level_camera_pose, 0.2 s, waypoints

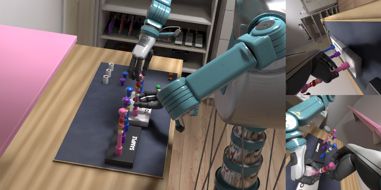R 68 744 1465, 0 100 1, -53 1 -85, 33, tips 15 23 124, 22 70 125, 4 71 126. L 70 858 1465, -92 37 11, -12 0 -99, 5, tips 13 -36 123, 20 -56 125, 3 -56 126. Base. Camera 939, 5 49 87, 99 -10 0
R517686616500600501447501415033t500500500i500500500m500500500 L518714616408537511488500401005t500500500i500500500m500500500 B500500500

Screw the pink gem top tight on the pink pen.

R516685616500600500472500404032 L518715616408538511488500401000t503469485i500522490m502512493
